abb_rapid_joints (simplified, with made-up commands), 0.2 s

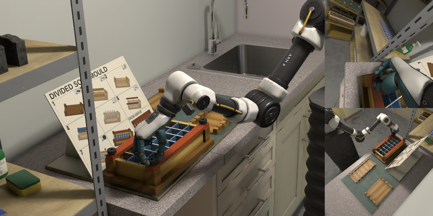R joints 30 14 89 -1 -85 21, 572 -360 113, 0 0 -100, 91 -41 0, 20, tips 15 29 125, 24 63 125, 7 64 126, -10 41 61, -21 40 55. Torso joints 451. Base. Camera 1407 628 815, -62 -68 -39, -73 69 -6
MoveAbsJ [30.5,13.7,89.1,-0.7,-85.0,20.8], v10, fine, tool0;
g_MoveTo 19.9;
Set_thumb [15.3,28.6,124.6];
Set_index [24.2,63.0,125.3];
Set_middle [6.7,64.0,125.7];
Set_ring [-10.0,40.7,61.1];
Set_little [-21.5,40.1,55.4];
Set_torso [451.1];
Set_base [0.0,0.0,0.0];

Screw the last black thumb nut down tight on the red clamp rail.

MoveAbsJ [34.9,6.7,79.9,-22.5,-90.0,46.1], v500, fine, tool0;
g_MoveTo 5.2;
Set_thumb [15.4,33.8,123.5];
Set_index [23.6,60.2,124.6];
Set_middle [6.3,61.3,124.4];
Set_ring [-10.1,41.0,61.5];
Set_little [-21.1,40.1,55.4];
Set_base [-0.1,0.0,0.0];
